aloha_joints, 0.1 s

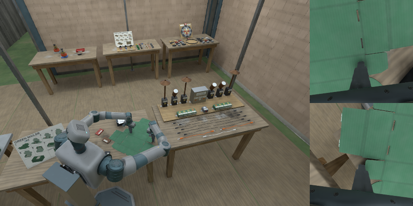R joints 69 28 -85 76 72 -81 49, 685 -188 31, 0 -1 -100, 0 100 -1, 0. L joints 71 19 -92 71 75 -77 54, 685 106 15, 0 1 -100, 0 100 1, 0. Torso joints 784. Base. Camera -248 -691 1474, 68 35 -65, 45 -89 -1
[1.235, 0.335, -1.598, 1.235, 1.304, -1.339, 0.937, 0.00, 1.197, 0.486, -1.483, 1.318, 1.263, -1.407, 0.847, 0.00, 0.784, 0.000, 0.000, 0.000]

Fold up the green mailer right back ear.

[1.229, 0.333, -1.601, 1.228, 1.300, -1.331, 0.933, 0.00, 1.231, 0.468, -1.465, 1.348, 1.284, -1.454, 0.883, 0.00, 0.783, 0.000, 0.000, 0.000]
